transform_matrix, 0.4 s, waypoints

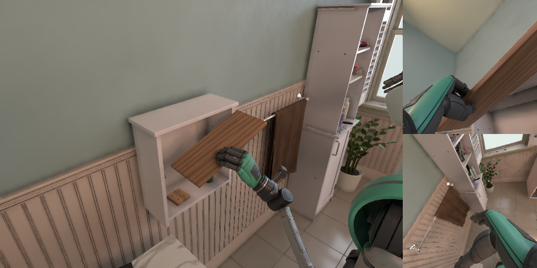R 246 -481 431, 74 36 -57, 12 -90 -41, 96, tips 15 -12 123, 21 106 124, 4 106 125, -13 107 122, -28 104 102. L 501 177 285, 97 23 1, 7 -27 -96, 6, tips 15 -36 125, 21 -58 125, 4 -57 126, -13 -57 121, -27 -56 109. Camera 46 685 704, 66 -60 -45, -68 -73 -2
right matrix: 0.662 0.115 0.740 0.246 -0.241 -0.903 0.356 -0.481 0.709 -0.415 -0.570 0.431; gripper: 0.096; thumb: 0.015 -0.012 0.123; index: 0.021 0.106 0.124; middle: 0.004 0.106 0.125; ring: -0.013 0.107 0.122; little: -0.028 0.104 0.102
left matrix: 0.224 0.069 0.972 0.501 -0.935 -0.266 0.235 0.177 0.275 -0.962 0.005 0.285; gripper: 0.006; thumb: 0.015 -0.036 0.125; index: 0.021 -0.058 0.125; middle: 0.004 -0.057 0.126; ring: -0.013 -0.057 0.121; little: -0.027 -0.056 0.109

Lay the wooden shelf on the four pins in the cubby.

right matrix: 0.662 0.115 0.741 0.245 -0.242 -0.903 0.356 -0.481 0.710 -0.415 -0.570 0.431
left matrix: 0.224 0.073 0.972 0.503 -0.904 -0.357 0.235 0.176 0.364 -0.931 -0.014 0.249; gripper: 0.000; thumb: 0.019 -0.067 0.111; index: 0.020 -0.044 0.119; middle: 0.005 -0.048 0.122; ring: -0.012 -0.054 0.120; little: -0.027 -0.055 0.109
